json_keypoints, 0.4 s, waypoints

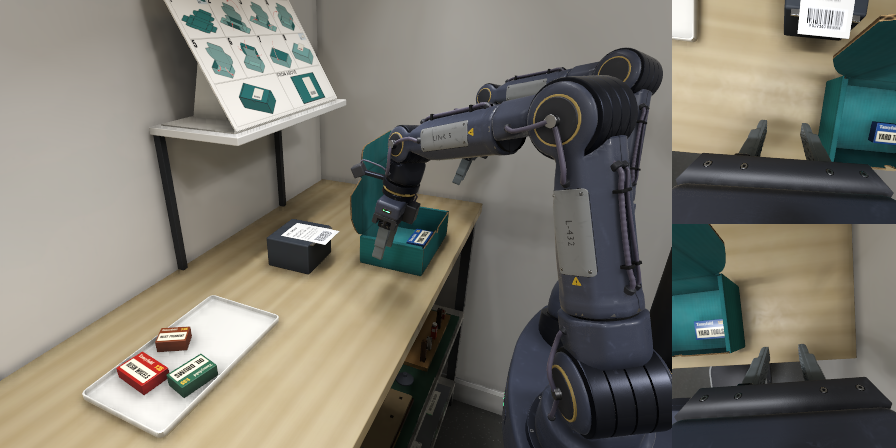R 396 -463 129, 28 5 -96, 0 -100 -5, 41. L 455 -35 105, 22 0 -98, 2 -100 0, 48. Base. Camera 178 729 528, 41 -81 -42, -90 -45 -1
{"right": {"points": [362.1, -469.5, 243.7, 395.8, -433.1, 130.3, 395.8, -493.8, 127.1]}, "left": {"points": [429.1, -35.2, 221.7, 455.8, -68.8, 104.6, 454.4, -1.0, 104.5]}, "base": [0.0, 0.0, 0.000]}

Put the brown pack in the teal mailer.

{"right": {"points": [362.1, -469.4, 243.8, 395.8, -433.1, 130.4, 395.7, -493.7, 127.2]}, "left": {"points": [505.6, 86.3, 216.1, 541.9, 60.0, 99.7, 527.9, 126.5, 100.2]}}
